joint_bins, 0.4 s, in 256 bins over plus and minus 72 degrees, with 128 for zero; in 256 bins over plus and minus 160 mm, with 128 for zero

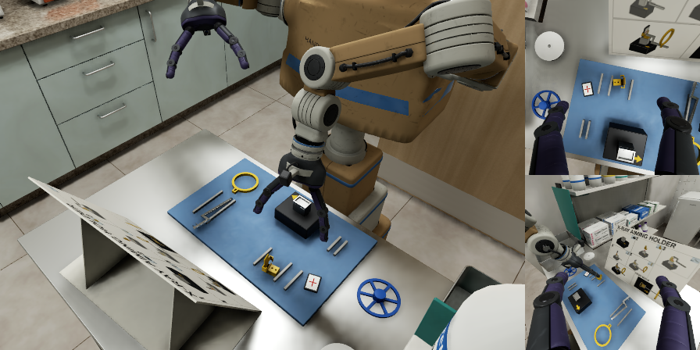R joints 104 51 -58 132 -67 -2 -133, 413 -115 382, 57 66 -49, 72 -69 -10, 126, tips 0 -74 146, 0 74 147. L joints 123 6 -121 104 -63 5 -72, 446 141 148, 33 8 -94, 24 -97 0, 126, tips 0 75 146, 0 -74 147. Torso joints 518. Base. Camera 864 452 768, -53 -49 -69, -68 74 0

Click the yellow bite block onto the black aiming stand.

128 128 128 128 128 128 128 255 128 128 128 128 128 128 127 127 128 126 128 128 127 215 128 117 128 128 139 128 128 128 128 128
